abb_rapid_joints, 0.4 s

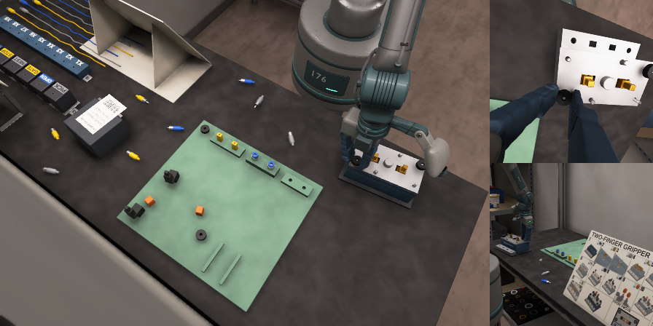R joints -23 28 120 14 29 16, 458 216 84, 1 13 -99, 8 99 13, 24. Torso joints 220. Base. Camera 948 195 810, -41 -27 -87, -53 85 -1
MoveAbsJ [-23.4,27.8,119.7,13.8,29.3,16.1], vmax, fine, tool0;
g_MoveTo 23.5;
Set_torso [219.9];
Set_base [0.0,0.0,0.0];

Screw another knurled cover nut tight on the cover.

MoveAbsJ [-23.6,27.3,120.0,12.9,28.6,24.1], vmax, fine, tool0;
g_MoveTo 0.0;
